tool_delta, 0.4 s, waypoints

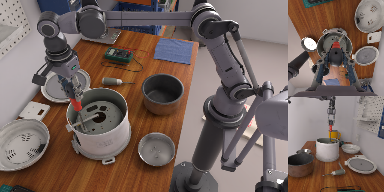R -221 532 482, 1 100 -2, -88 2 47, 33. Camera 868, 0 75 66, 100 0 0

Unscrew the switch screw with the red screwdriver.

R500501512500500485467
